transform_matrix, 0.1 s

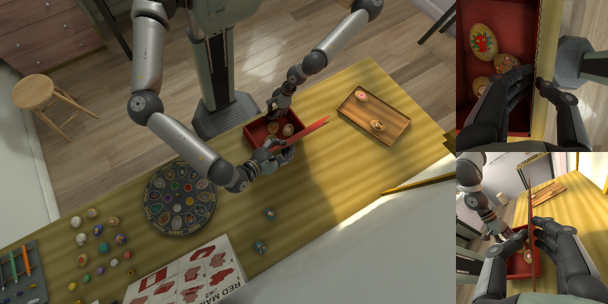R 613 -72 244, -15 92 -35, 95 3 -31, 5, tips 0 -13 145, 23 8 147, 0 10 147, -23 10 147. L 403 43 53, 0 -32 -95, -100 -2 0, 3, tips 0 12 145, 23 -6 147, 0 -8 147, -23 -9 147. Base. Camera 774 -354 976, -31 13 -94, 48 88 -4
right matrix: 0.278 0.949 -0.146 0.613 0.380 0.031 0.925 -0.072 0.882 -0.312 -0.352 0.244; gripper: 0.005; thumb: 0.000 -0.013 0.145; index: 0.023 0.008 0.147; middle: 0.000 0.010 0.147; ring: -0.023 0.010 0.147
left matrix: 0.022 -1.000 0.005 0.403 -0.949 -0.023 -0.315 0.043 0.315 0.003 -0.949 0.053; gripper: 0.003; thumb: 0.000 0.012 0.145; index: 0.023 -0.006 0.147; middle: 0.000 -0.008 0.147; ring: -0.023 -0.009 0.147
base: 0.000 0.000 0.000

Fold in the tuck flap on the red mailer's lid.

right matrix: 0.255 0.957 -0.138 0.613 0.380 0.032 0.925 -0.072 0.889 -0.288 -0.355 0.243; gripper: 0.000; thumb: 0.000 -0.008 0.145; index: 0.023 0.004 0.147; middle: 0.000 0.004 0.147; ring: -0.023 0.005 0.147
left matrix: 0.022 -1.000 0.005 0.404 -0.949 -0.023 -0.315 0.043 0.315 0.002 -0.949 0.053; gripper: 0.000; thumb: 0.000 0.010 0.144; index: 0.023 -0.005 0.147; middle: 0.000 -0.007 0.147; ring: -0.023 -0.008 0.147
